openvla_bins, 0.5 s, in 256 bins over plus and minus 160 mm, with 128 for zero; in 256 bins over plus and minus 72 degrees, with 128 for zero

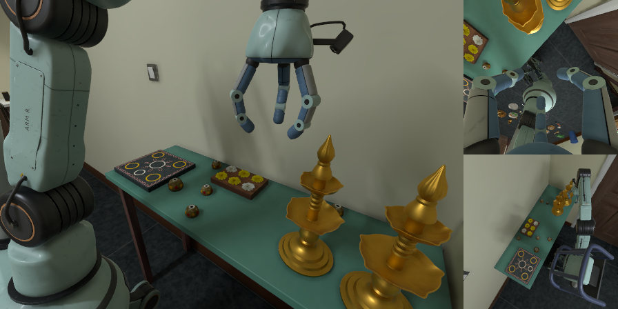R 67 -51 337, 0 90 44, -39 40 -83, 62, tips 0 -39 147, 34 19 147, -33 20 146. Base. Camera 489, 0 -90 -44

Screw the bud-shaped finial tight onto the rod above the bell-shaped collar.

126 129 127 128 128 128 112 128 128 128 128 128 128 128 128 128 128 128 128
